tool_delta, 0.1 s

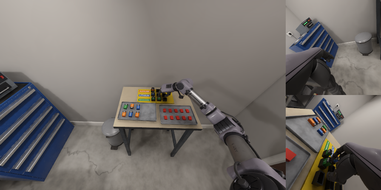R 165 586 592, -9 94 33, -98 -15 16, 20, tips 15 23 124, 23 72 125, 5 43 74, -11 40 66, -27 38 59. L -395 664 -88, 0 100 0, 66 0 -75, 96, tips 15 12 123, 26 -105 124, 5 -106 125, -16 -106 122, -40 -102 103. Base. Head -41 45. Camera 656, 0 70 71, 100 0 0

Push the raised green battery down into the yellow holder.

R509493516502501500499t500500500i500498500m500500500r500500500l500500500 L498503500500500500500 B500500500
